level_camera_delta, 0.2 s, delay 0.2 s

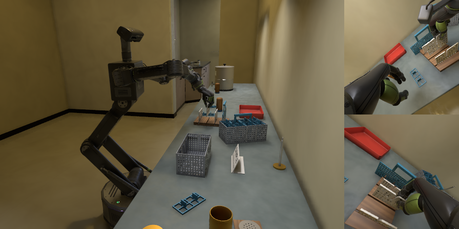R 235 399 1519, 0 100 1, 95 0 -32, 0, tips 15 39 124, 24 53 126, 6 54 125, -9 41 57, -21 40 52. L 184 332 1780, -2 100 0, -95 -2 31, 23, tips 15 -28 124, 24 -66 125, 7 -66 125, -10 -40 66, -21 -39 59. Base. Camera 530, -1 29 96, 100 3 0

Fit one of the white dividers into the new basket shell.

R483433460501480498500t502514495i498492497m500493497r499501499l500500500 L503529434500500500499t500500500i500500500m500500500r500500500l500500500 B500500500
